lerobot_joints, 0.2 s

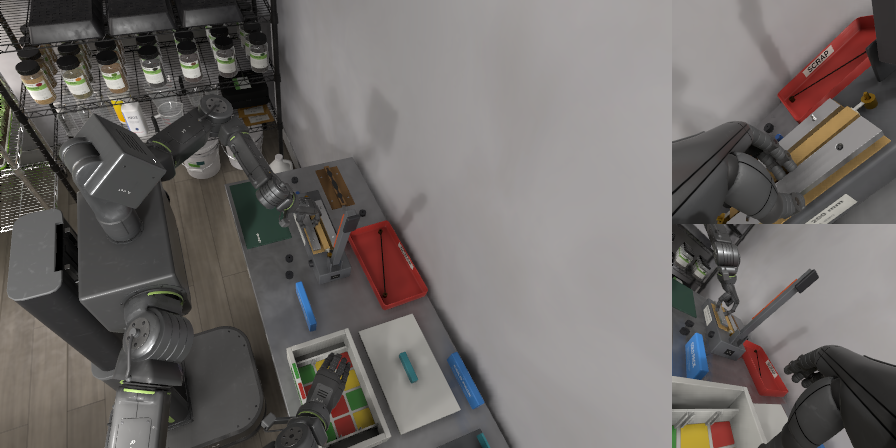R joints 119 119 -121 125 124 -47 -55, 365 -340 1041, 31 33 -89, 61 65 45, 81, tips 13 -11 103, 18 89 104, 3 89 105, -11 90 102, -24 88 86. L joints 84 50 -105 124 35 -71 89, 489 150 936, 4 0 -100, -100 -2 -4, 20, tips 12 -23 105, 20 -54 106, 5 -56 105, -8 -36 47, -18 -35 43. Torso joints 757. Base. Camera 232 -575 1978, 26 54 -80, 93 -35 7
{"right_j1.pos": 119.4, "right_j2.pos": 118.6, "right_j3.pos": -120.9, "right_j4.pos": 125.3, "right_j5.pos": 124.0, "right_j6.pos": -47.0, "right_j7.pos": -55.5, "right_grip.pos": 100, "right_thumb_x.pos": 13.0, "right_thumb_y.pos": -10.7, "right_thumb_z.pos": 103.2, "right_index_x.pos": 18.2, "right_index_y.pos": 89.4, "right_index_z.pos": 104.1, "right_middle_x.pos": 3.1, "right_middle_y.pos": 89.2, "right_middle_z.pos": 105.4, "right_ring_x.pos": -10.8, "right_ring_y.pos": 90.3, "right_ring_z.pos": 102.1, "right_little_x.pos": -23.6, "right_little_y.pos": 87.6, "right_little_z.pos": 85.9, "left_j1.pos": 84.1, "left_j2.pos": 50.0, "left_j3.pos": -105.3, "left_j4.pos": 123.5, "left_j5.pos": 34.6, "left_j6.pos": -70.5, "left_j7.pos": 89.3, "left_grip.pos": 24, "left_thumb_x.pos": 12.2, "left_thumb_y.pos": -22.6, "left_thumb_z.pos": 104.8, "left_index_x.pos": 20.4, "left_index_y.pos": -54.0, "left_index_z.pos": 105.6, "left_middle_x.pos": 4.7, "left_middle_y.pos": -55.5, "left_middle_z.pos": 105.0, "left_ring_x.pos": -8.3, "left_ring_y.pos": -36.1, "left_ring_z.pos": 46.6, "left_little_x.pos": -18.4, "left_little_y.pos": -34.8, "left_little_z.pos": 42.9, "t1.pos": 756.8, "forward.pos": 0.0, "left.pos": 0.0, "turn_left.pos": 0.0}

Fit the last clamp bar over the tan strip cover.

{"right_j1.pos": 119.4, "right_j2.pos": 118.7, "right_j3.pos": -120.9, "right_j4.pos": 125.4, "right_j5.pos": 123.9, "right_j6.pos": -47.0, "right_j7.pos": -55.4, "right_grip.pos": 100, "right_thumb_x.pos": 13.1, "right_thumb_y.pos": -10.3, "right_thumb_z.pos": 103.6, "right_index_x.pos": 18.1, "right_index_y.pos": 89.4, "right_index_z.pos": 104.1, "right_middle_x.pos": 3.2, "right_middle_y.pos": 89.4, "right_middle_z.pos": 105.4, "right_ring_x.pos": -10.8, "right_ring_y.pos": 90.4, "right_ring_z.pos": 102.1, "right_little_x.pos": -23.5, "right_little_y.pos": 87.8, "right_little_z.pos": 86.0, "left_j1.pos": 82.2, "left_j2.pos": 50.6, "left_j3.pos": -105.9, "left_j4.pos": 124.8, "left_j5.pos": 28.3, "left_j6.pos": -70.6, "left_j7.pos": 92.2, "left_grip.pos": 5, "left_thumb_x.pos": 14.3, "left_thumb_y.pos": -36.2, "left_thumb_z.pos": 101.5, "left_index_x.pos": 18.8, "left_index_y.pos": -44.1, "left_index_z.pos": 102.6, "left_middle_x.pos": 4.5, "left_middle_y.pos": -52.5, "left_middle_z.pos": 104.0, "left_ring_x.pos": -8.4, "left_ring_y.pos": -35.4, "left_ring_z.pos": 47.0, "left_little_x.pos": -17.9, "left_little_y.pos": -34.0, "left_little_z.pos": 43.6, "t1.pos": 756.8, "forward.pos": 0.0, "left.pos": 0.0, "turn_left.pos": 0.0}
